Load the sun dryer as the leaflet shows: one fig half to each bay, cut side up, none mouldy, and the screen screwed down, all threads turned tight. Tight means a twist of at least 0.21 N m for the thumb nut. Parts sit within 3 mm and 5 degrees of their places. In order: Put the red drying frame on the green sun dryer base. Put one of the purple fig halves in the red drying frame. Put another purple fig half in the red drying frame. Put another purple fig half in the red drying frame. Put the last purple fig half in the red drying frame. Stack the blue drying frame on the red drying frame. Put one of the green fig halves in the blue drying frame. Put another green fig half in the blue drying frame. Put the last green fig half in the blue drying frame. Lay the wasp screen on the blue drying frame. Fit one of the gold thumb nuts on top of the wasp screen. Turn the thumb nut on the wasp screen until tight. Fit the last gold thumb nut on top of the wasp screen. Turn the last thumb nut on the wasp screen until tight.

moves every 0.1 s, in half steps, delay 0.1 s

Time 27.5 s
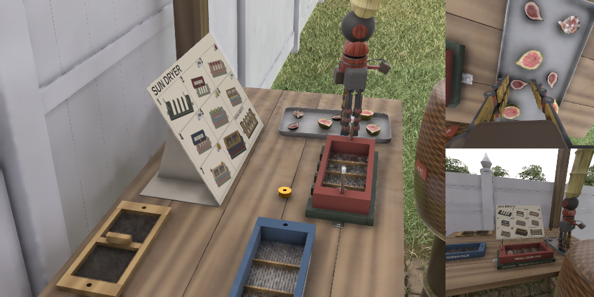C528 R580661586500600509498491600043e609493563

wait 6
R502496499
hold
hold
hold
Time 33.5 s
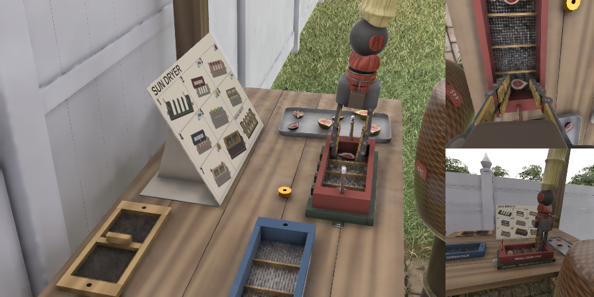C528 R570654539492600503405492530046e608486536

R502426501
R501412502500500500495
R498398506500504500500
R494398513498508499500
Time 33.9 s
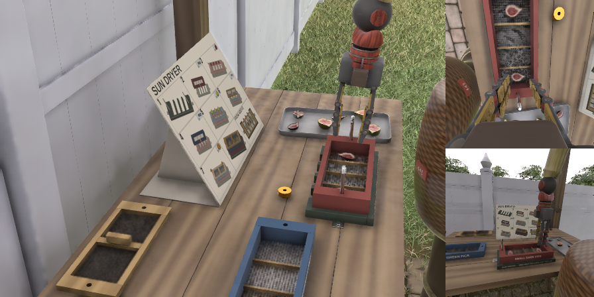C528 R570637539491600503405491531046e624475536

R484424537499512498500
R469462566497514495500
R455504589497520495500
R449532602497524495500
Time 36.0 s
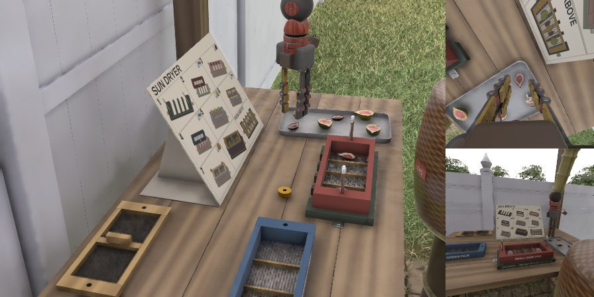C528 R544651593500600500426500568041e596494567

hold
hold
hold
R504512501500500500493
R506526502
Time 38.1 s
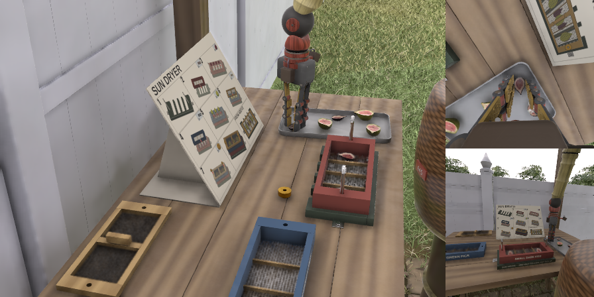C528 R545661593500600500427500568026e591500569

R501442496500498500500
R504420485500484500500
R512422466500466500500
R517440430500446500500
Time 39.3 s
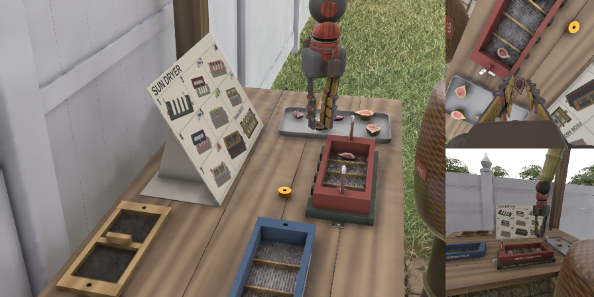C528 R556641545499600501413500451026e610481538

R530490376498412499500
R532496378496420499500
R529504388496432499500
R522518421496454499500
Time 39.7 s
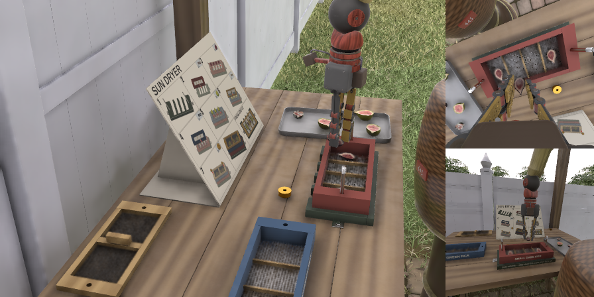C528 R562640520499600501456501410026e614480527

R512530456496474499500
R504524485
R501508498498498499500
hold
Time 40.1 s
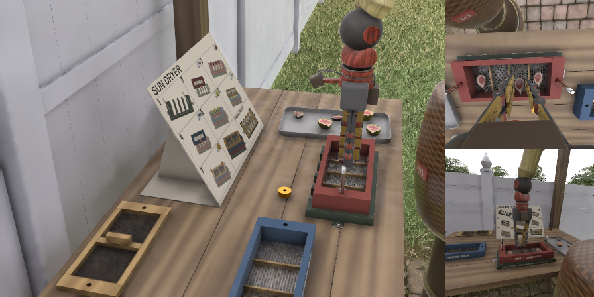C528 R563645511500600500472500404026e610483523

hold
hold
hold
R501498502
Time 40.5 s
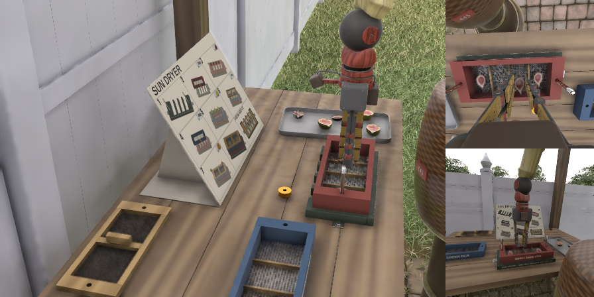C528 R564645511500600500471500404026e611483523

hold
hold
R500512506
R497528510
R498538508
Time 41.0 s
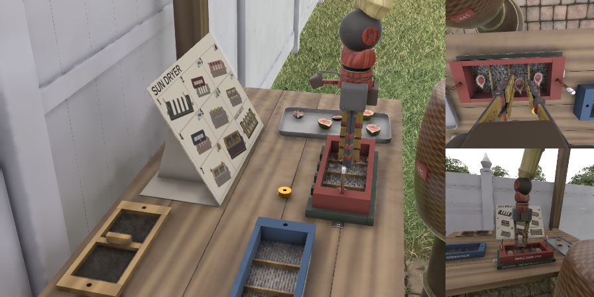C528 R563647512500600500471500404026e608485523

R499536504
R501534502
R501528502499502502505
R503514503
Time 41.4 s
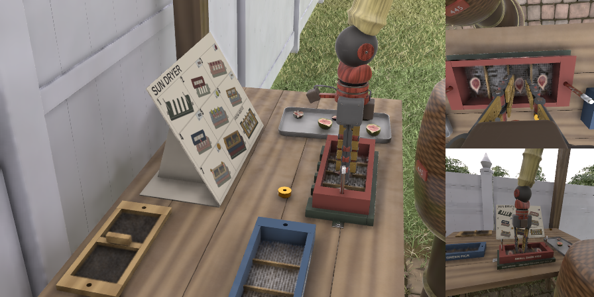C528 R563655512500600500471500404026e601489522

hold
hold
R503500503
hold
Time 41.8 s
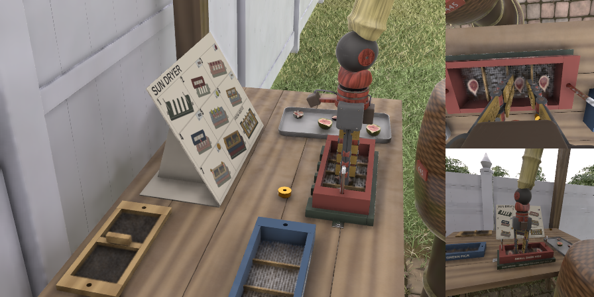C528 R563656512499600500471500404030e601490521

hold
R503476503
R503450503
R500432506500510500500
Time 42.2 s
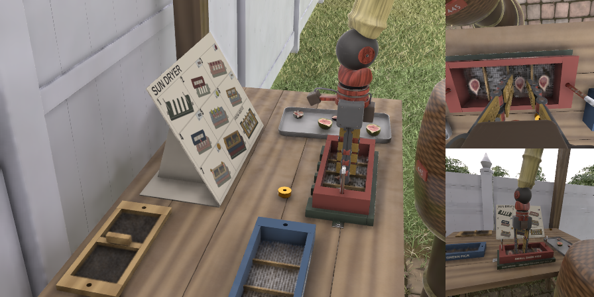C528 R563651512500600500471500404031e605487523

R500434516500522500510
R494456546500540500500
R484480579498556499500
R480496602499574498500
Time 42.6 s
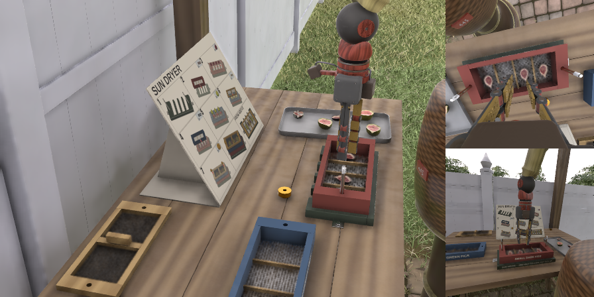C528 R562642521499600500447500415036e611481529

R480500611500584500500
R483500607502590501500
R488500603502592501500
R491500599502592499500
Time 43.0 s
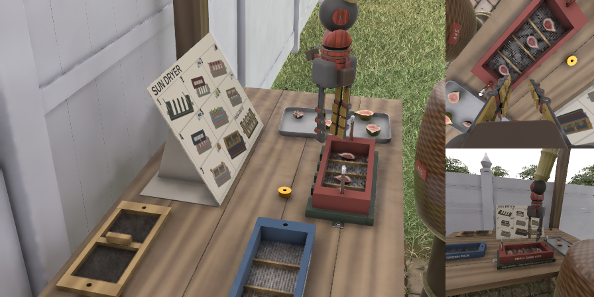C528 R557643543500600499407499463041e609482539

R498502599502590499500
R503502596502590499500
R511502594502592501500
R518500592502592501500
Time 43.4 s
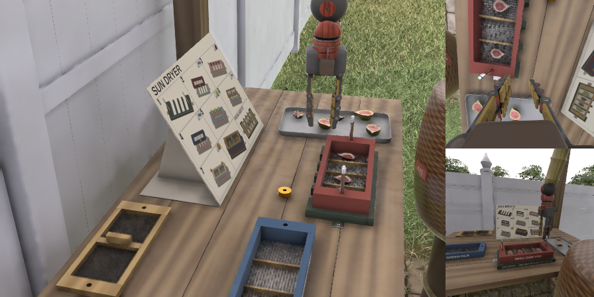C528 R558643562500600499404500526041e609484549

R524502592502590499500
R533502592502590499500
R539502592502592499500
R549502594502592499500
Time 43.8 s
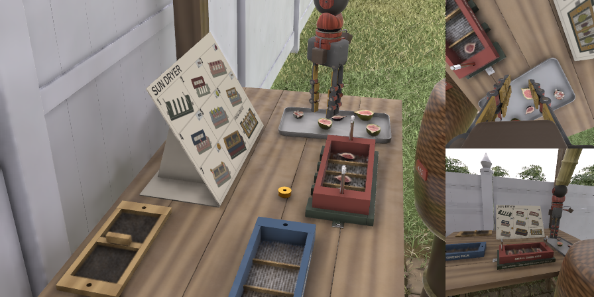C528 R564644582499600498439501579041e611484559

R554504596502590499500
R558510597502584499500
R555518592502576499500
R542528567502554499500
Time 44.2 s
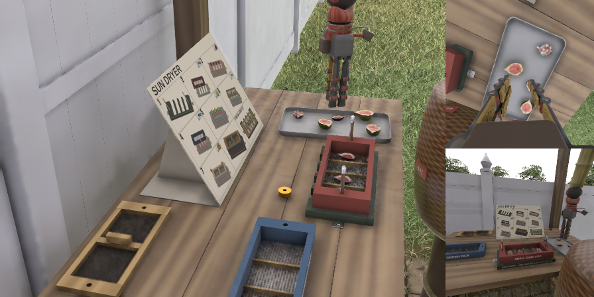C528 R575646601499600499495501600041e615486570

R523534536502530499500
R509524511502512499500
hold
hold
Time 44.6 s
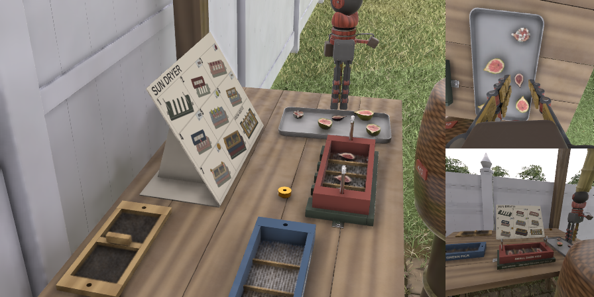C528 R578651606499600499509501600041e614489575

hold
hold
hold
hold
R501498496
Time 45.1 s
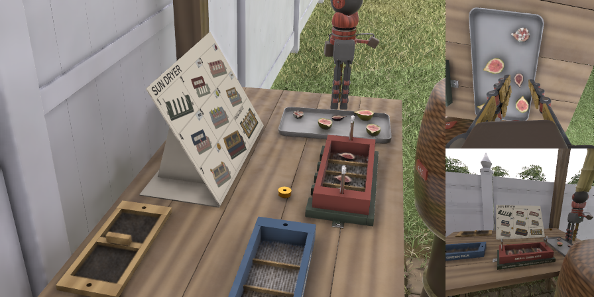C528 R578651606499600500509500600041e614489575

hold
R503496497
hold
hold
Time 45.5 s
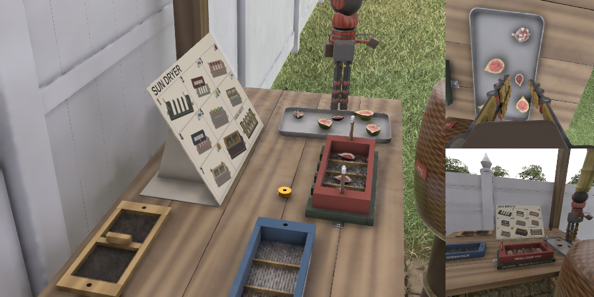C528 R578651606499600500509500600041e614489575

R503512497501498498495
R503526497501496498500
R501532496
R501528498500498500500
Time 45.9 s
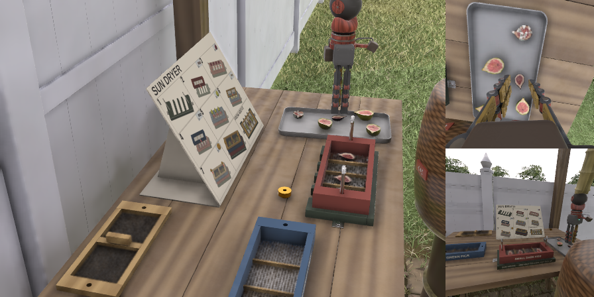C528 R578656606501600500507500600041e611492577

R503526497
R503520497
R502512499
R502502499
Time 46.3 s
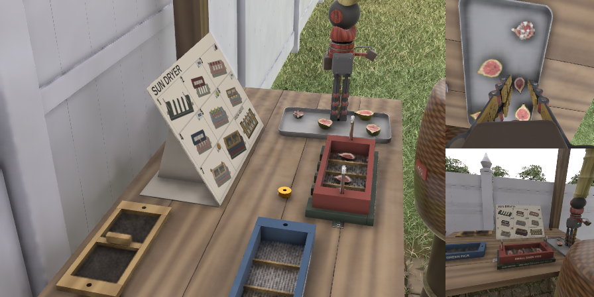C528 R578661606501600499507500600036e608496579

hold
R502496499502500501488
hold
hold
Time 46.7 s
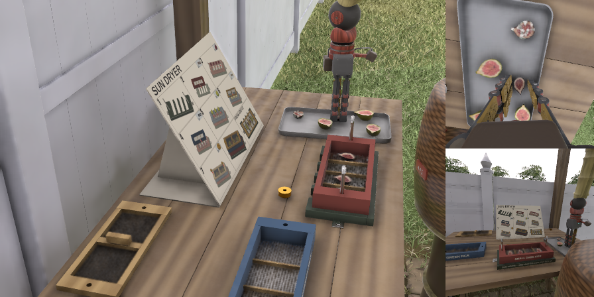C528 R578661606501600500507500600036e608496579

hold
hold
hold
hold
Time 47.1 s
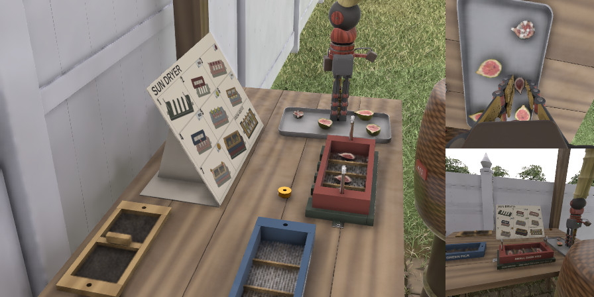C528 R578661606501600500507500600026e608496579

hold
R501472498500496500500
R499448496500490500500
R491436481499474502500
R482444460500458500500
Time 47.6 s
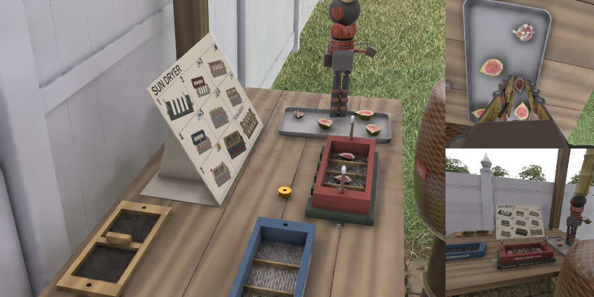C528 R578655605500600500501500600026e612490574

R463452438500438500500
R451458420498422499500
R451462416498414499500
R456466417498412499500
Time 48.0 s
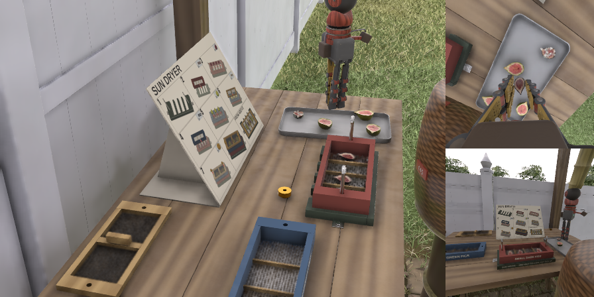C528 R569645592501600501456500590026e612485563

R464468420498412501500
R470468419498412501500
R479468419498412501500
R485468419498412501500
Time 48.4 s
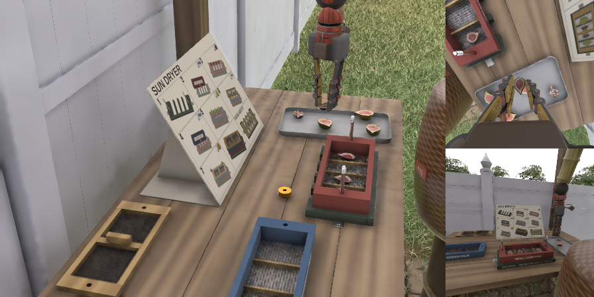C528 R562639576501600501412500547026e614481553

R492470417498412501500
R498470416498412499500
R508472417498412499500
R513472416496414499500
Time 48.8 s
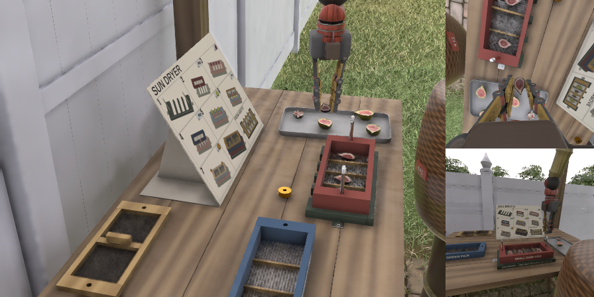C528 R560633559500600501401501486026e619478544

R520472412496414499500
R523476411498412501500
R524490405498412501500
R527510402496414499500
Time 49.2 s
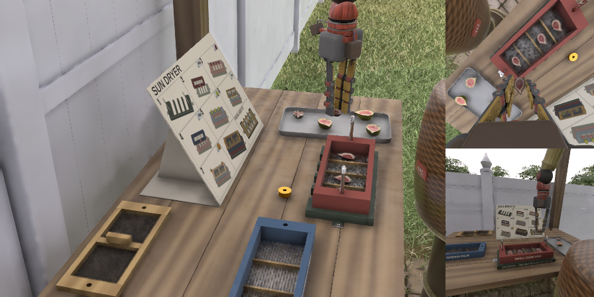C528 R564629540500600501428501431026e625475536

R523542417496426499500
R518570443496440499500
R509572474498466499500
R504554493498486499500
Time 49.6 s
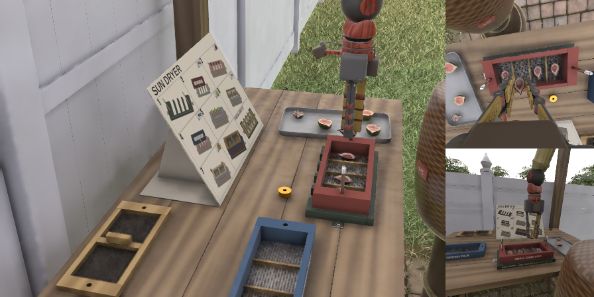C528 R567639525501600501469501405026e617480530

R504528501498498501500
hold
hold
hold
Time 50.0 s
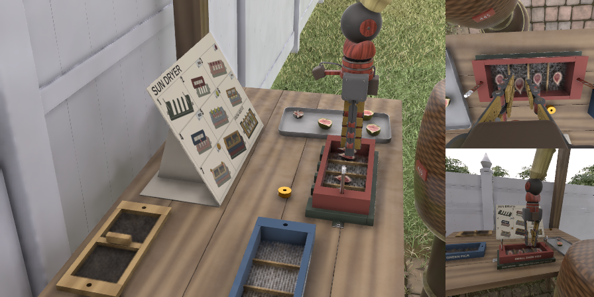C528 R568644524500600500472500404026e614481530

hold
hold
R499498504
hold
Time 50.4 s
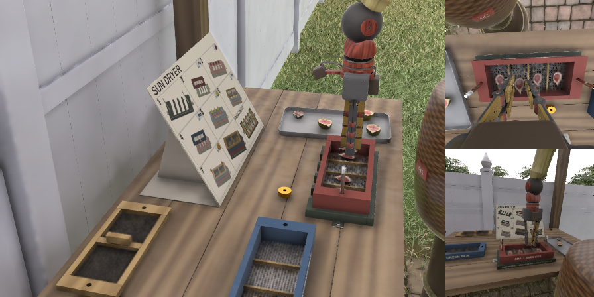C528 R567644524500600500471500404026e614482530

hold
hold
R500512506
R500530508500502500500
R500540508
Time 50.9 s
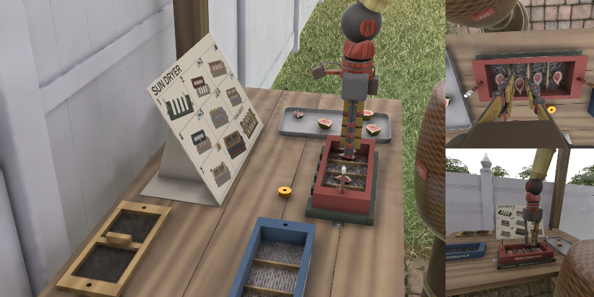C528 R567646525500600500471500404026e611484530

R501538504
R501532502
R504526501499500502505
R504514501
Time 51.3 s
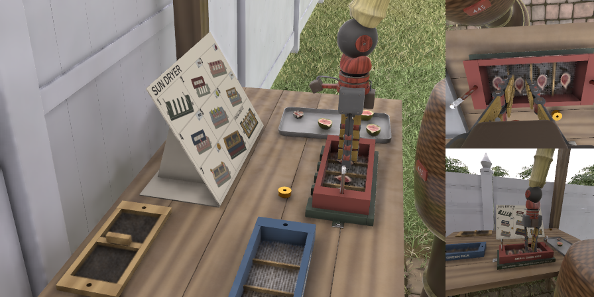C528 R567654525500600500471500404026e604488529

hold
R501498502
hold
hold
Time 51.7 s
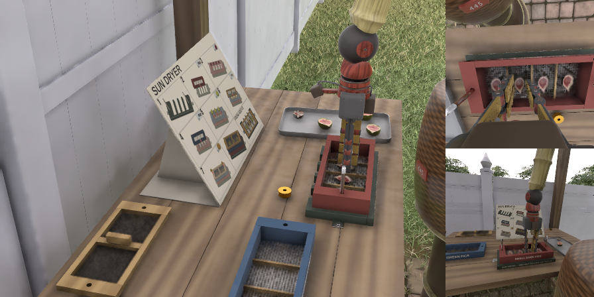C528 R567656525500600500471500404030e604489529

hold
hold
R501474502
R501448502
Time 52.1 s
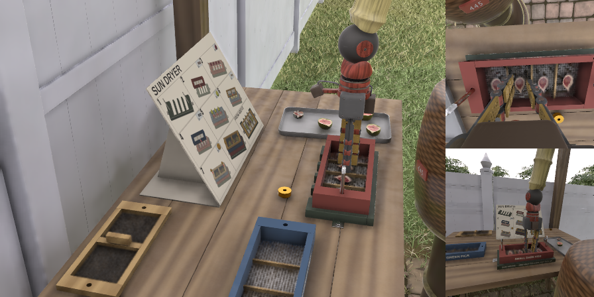C528 R567656525500600500471500404031e605488530

R499420502
R502408501500504500540
R497398497496526499540
R490398491492550500540
